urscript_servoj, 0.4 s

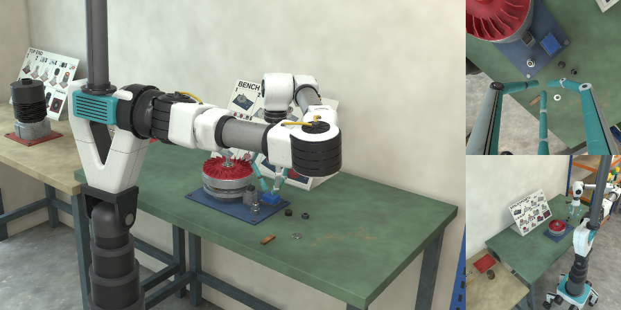R joints 82 100 -71 135 -83 94 -65, 276 -359 104, 0 0 -100, 19 -98 0, 19, tips 0 -19 198, 13 8 197, -12 7 197. Torso joints 314. Base. Camera -994 -1008 791, 79 48 -38, 53 -85 1
servoj([1.4280, 1.7426, -1.2331, 2.3520, -1.4560, 1.6418, -1.1390])
rq_move(227)
set_thumb([0.000, -0.019, 0.198])
set_index([0.013, 0.008, 0.197])
set_middle([-0.012, 0.007, 0.197])
set_torso([0.314])
set_base([0.000, 0.000, 0.0000])

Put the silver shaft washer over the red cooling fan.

servoj([1.3860, 1.9963, -1.4657, 2.2592, -1.5780, 1.4099, -1.4884])
rq_move(204)
set_thumb([0.000, -0.024, 0.200])
set_index([0.020, 0.012, 0.200])
set_middle([-0.021, 0.012, 0.200])
set_base([0.000, 0.000, -0.0002])
